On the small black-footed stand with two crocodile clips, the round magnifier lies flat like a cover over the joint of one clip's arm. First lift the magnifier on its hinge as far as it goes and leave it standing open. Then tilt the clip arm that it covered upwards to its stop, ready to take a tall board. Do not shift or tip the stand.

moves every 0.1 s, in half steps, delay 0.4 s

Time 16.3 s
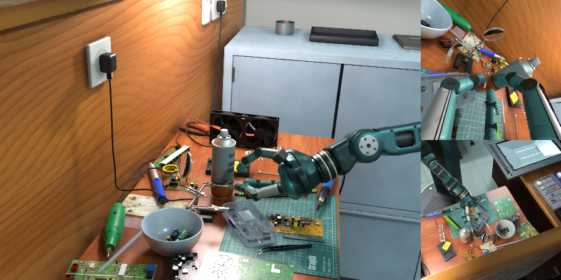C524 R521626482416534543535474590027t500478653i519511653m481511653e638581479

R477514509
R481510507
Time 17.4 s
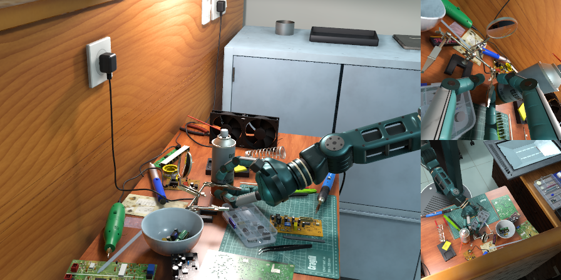C524 R512632486415534540533475591027t500478653i519511653m481511653e626579480

Rt500505500i495497500m506497500
Rt500505500i495497500m506497500
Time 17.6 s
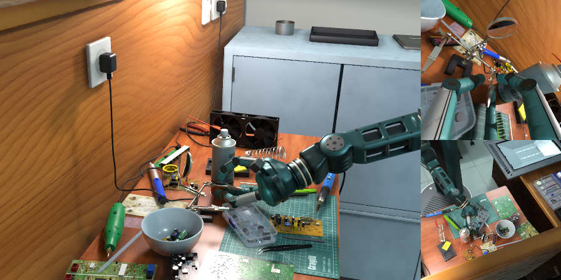C524 R512632486415534540533475591019t500482653i516509653m484509653e626579480

Rt500506499i494497499m506497499
Rt500505500i499499499m506497499
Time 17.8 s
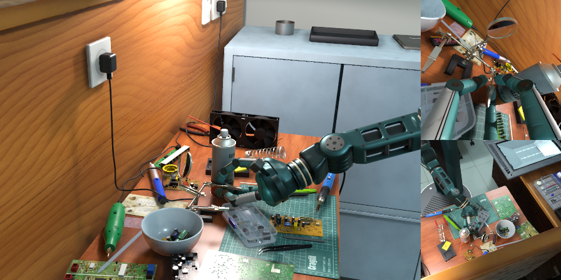C524 R512632486415534540533475591014t500485653i513508653m487508653e626579480

Rt500503500m502499499
Rt500503498i493496497m505497497
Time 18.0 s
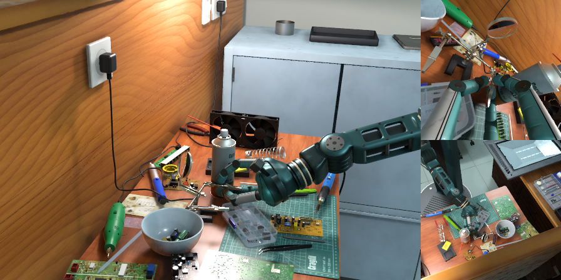C524 R512632486415534540533475591007t500488653i511506653m490506653e626579480

Rt500505497i489494495m508495495
Rt500505497
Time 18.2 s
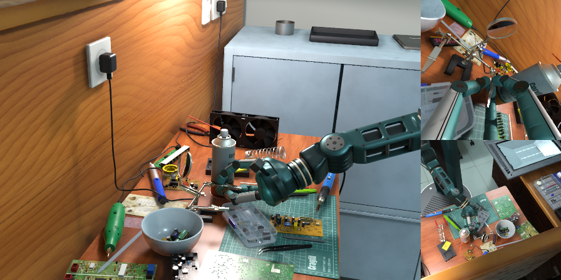C524 R512632486415534540533475591004t500491653i510506654m492505653e626579480

Rt500505497i491495495
hold
hold
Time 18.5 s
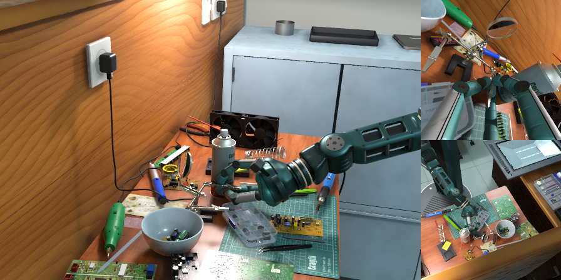C524 R512632486415534540533475591002t500491653i509505653m493504653e626579480

Rt500508496i487493493m511494493
Rt500512493i483490489m516491489
R498498499497498492500i482490489m516491489
R498496499494498482500t500512493m516491489
R497492500491500474500
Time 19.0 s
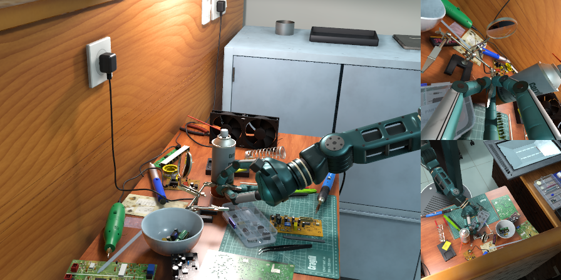C524 R512632486415534540533475591002t500491652i509505653m493504653e626579480

R496488502489500470500
R496488505489502467500
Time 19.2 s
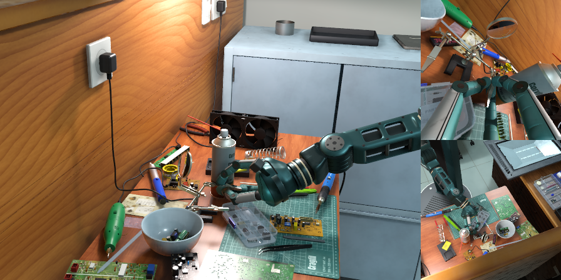C524 R512632486416537539532475592001t500491652i509505653m493504652e626579480

R496488505488502465500
R495488503488500465500
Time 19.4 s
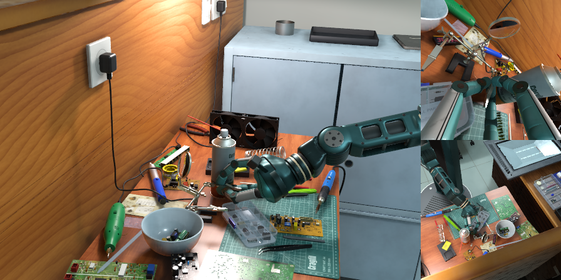C524 R512631485419545538529475592001t500491652i509505653m493504652e626579480

R493488502488500465500t500513493i482489488m517491489
R492486501488500465500
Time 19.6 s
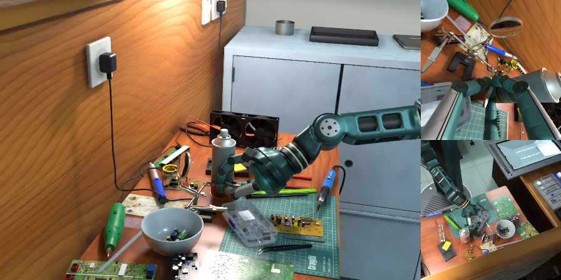C524 R511630486425556536526475593001t500491652i509505653m493504652e623578480

R490486502488500465500t500515491i480488486m519489486
R489488504488500465500t500513492i482489488m517491488
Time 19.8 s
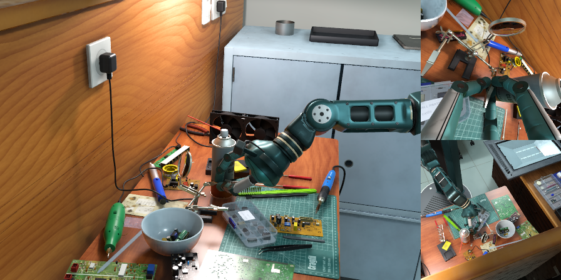C524 R511629486433566533524477594001t500491652i509505653m493504652e619577481

R489490504488500465500t500512493i483490489m516491489
R489490504489500464500
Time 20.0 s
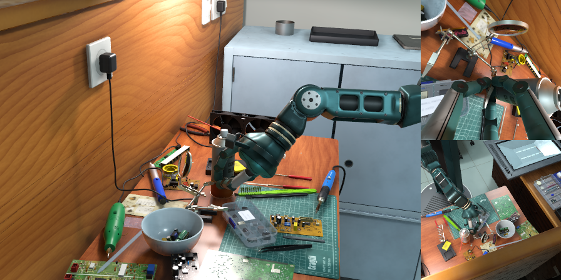C524 R511628486442576530521478595001t500491652i509505653m493504652e614574482

R489490504489500467500
R489490504489500470500
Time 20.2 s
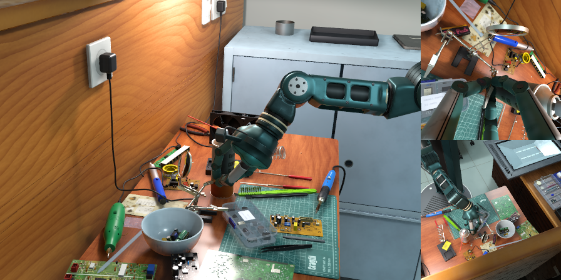C524 R510627487452583526518480596001t500491652i509505652m493504652e607571483

R489492504489500472500
R490494502491500477500
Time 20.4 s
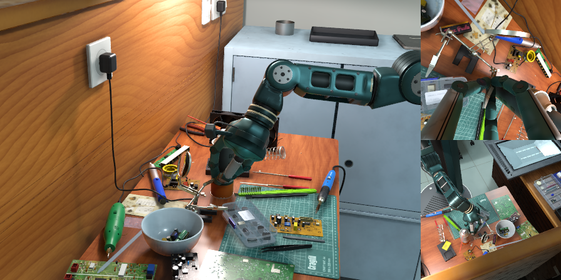C524 R509626487463590523516482597001t500491652i509505652m493504652e599566485

R494496500493500483500
hold
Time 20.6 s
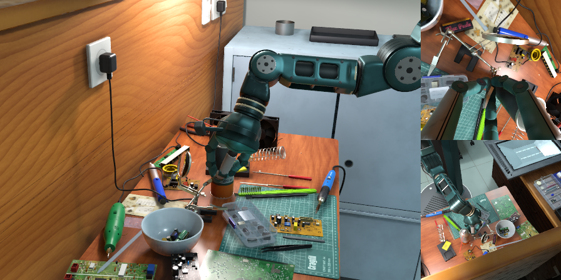C524 R508625487473594519514484598001t500491652i509505652m493504652e592560486

R500500500500500497500
Rt500513493i483489489m517491489
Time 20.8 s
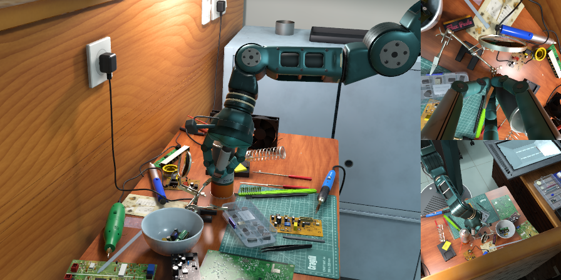C524 R507624487482597516513486598001t500491652i509505652m493504652e585553488

Ri484490489m516491489
Rt500509495i488492492m512493492
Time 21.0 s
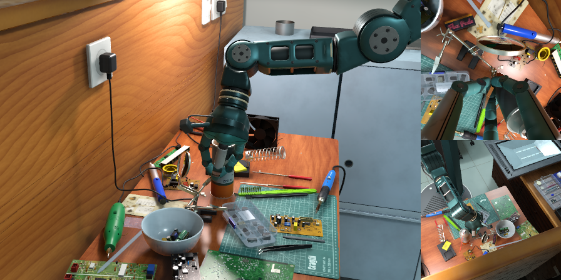C524 R507624487485598514513487598001t500491652i509505652m493504652e582549488

Rt500503499i496497498m504498498
Rt500499500i500500501m499500500
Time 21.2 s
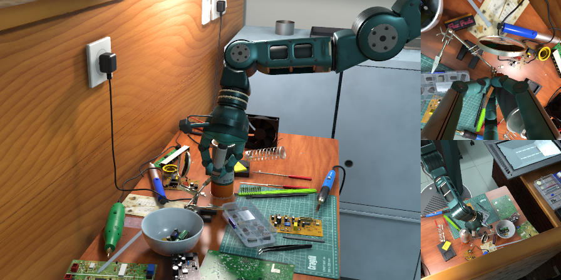C524 R507624487485598515513487598001t500491652i509505652m493504652e582549488

Rt500499500i501500500m499501500
Rt500498499i501501499m499501499
Rt500498499i502501499m499501499
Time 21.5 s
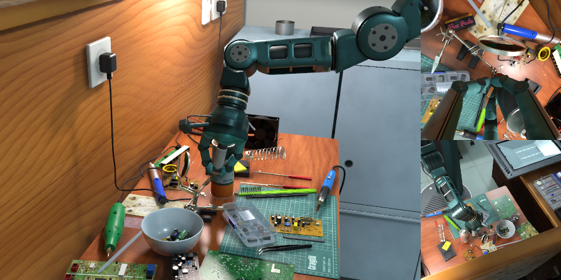C524 R507624487485598515513487598002t500491652i509505652m493504653e582549488

Rt500494500i505503500m494503500
Rt500490501i510505500m490506500
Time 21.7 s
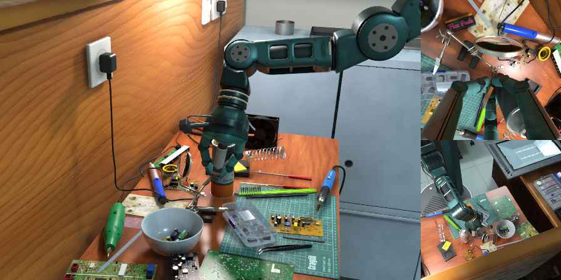C524 R507624487485598515512487598005t500489653i510506653m492505653e582549488

Rt500492501i507504500m491505500
hold
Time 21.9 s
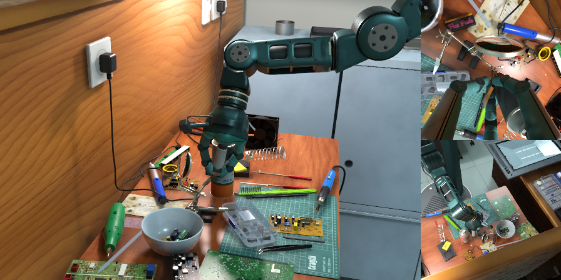C524 R507624487485598515512487598006t500488652i511506652m491505652e582549488

hold
hold
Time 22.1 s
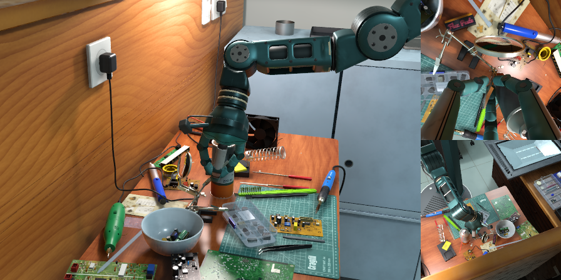C524 R507624487485598515512487598015t500484652i514508652m487507652e582549488

R500498500
R502490501
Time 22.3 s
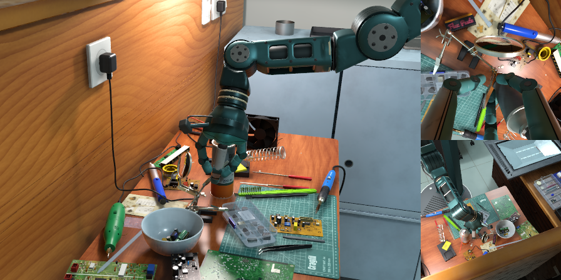C524 R507624487485598515512487598025t500479653i518511652m482510652e582549488

R504482501500500503500
R506472500502500507500
R510466498503500508500
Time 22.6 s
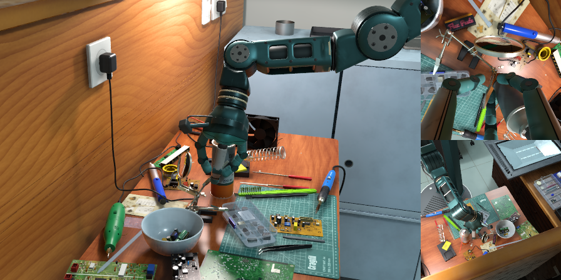C524 R507624487485598515512487598026t500479653i519511652m481511652e582549488

R515460495503500508500
R520458489505500512500
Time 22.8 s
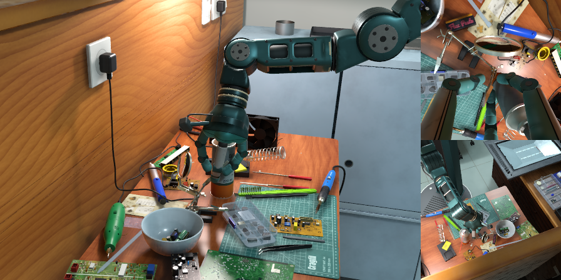C524 R507622487484598515513487598026t500479653i519511652m481511652e583551488

R531458482507500519500
R543458474509500526500
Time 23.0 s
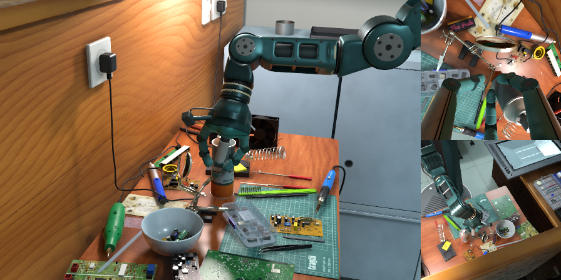C524 R508618487481597516513486598026t500479653i519511652m481511652e587555488

R549458471511500528500
R549462471511500528500
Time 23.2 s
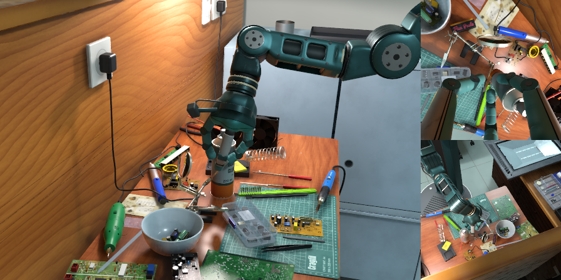C524 R510613486477596517513485598026t500479653i519511652m481511652e592560486

R542468476509500523500
R533476481507500519500
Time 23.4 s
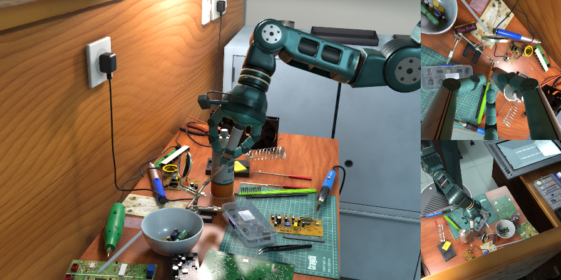C524 R514609484468593520515484598026t500479653i519511652m481511652e600567484

R515486489504500511500
R504496495
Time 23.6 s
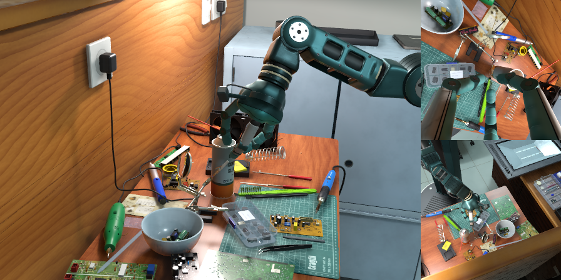C524 R519604481459588524517481597026t500479653i519511652m481511652e609572482

hold
hold
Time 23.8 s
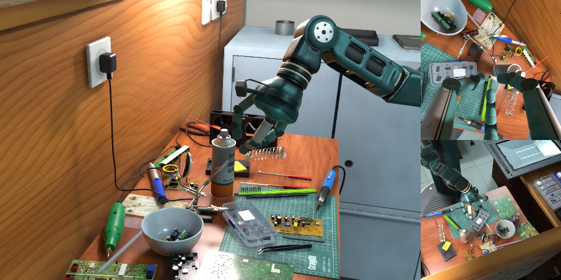C524 R523601479452584526518480596026t500479653i519511652m481511652e615575480

hold
hold
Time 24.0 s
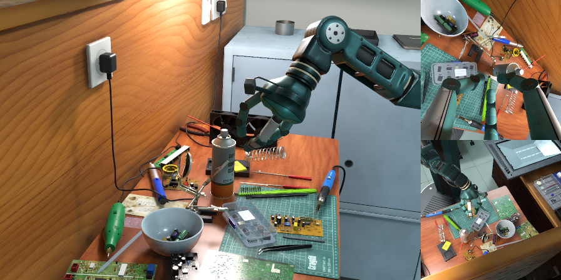C524 R524601478451583527518480596026t500479653i519511652m481511652e616575480

hold
hold
